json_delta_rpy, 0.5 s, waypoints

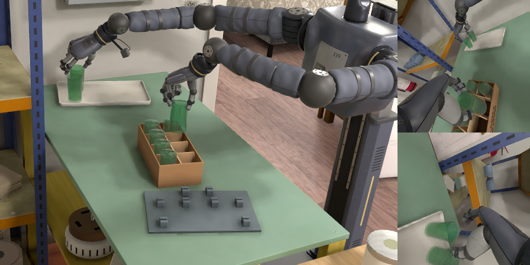R 696 -611 930, 11 -54 -83, 98 19 0, 64, tips 15 7 125, 24 86 126, 6 86 125, -10 40 66, -21 39 59. L 560 -133 986, 0 0 -100, -53 85 0, 40, tips 15 -18 124, 24 -74 125, 6 -73 125, -10 -43 56, -22 -42 51. Base. Camera 1432 1296 1771, -49 -74 -46, -85 51 9

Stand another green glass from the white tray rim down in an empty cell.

{"right": {"position": {"x": 1.1, "y": -1.6, "z": -15.9}, "rotation": {"roll": -0.8, "pitch": -0.1, "yaw": 0.3}, "thumb": {"thumb_x": -0.1, "thumb_y": 0.1, "thumb_z": 0.0}, "index": {"index_x": -0.1, "index_y": 0.4, "index_z": -0.1}, "middle": {"middle_x": 0.0, "middle_y": 0.4, "middle_z": 0.0}, "ring": {"ring_x": 0.0, "ring_y": -0.1, "ring_z": 0.0}, "little": {"little_x": 0.2, "little_y": 0.1, "little_z": 0.0}}, "left": {"position": {"x": -0.3, "y": -0.3, "z": 0.6}, "rotation": {"roll": 0.0, "pitch": -0.1, "yaw": 0.0}, "grip": 0.27, "thumb": {"thumb_x": 0.8, "thumb_y": -20.4, "thumb_z": -4.0}, "index": {"index_x": -1.2, "index_y": 10.4, "index_z": -2.0}, "middle": {"middle_x": -0.1, "middle_y": 10.5, "middle_z": -3.0}, "ring": {"ring_x": -0.1, "ring_y": -0.2, "ring_z": -0.1}, "little": {"little_x": 0.7, "little_y": 0.8, "little_z": 0.7}}}
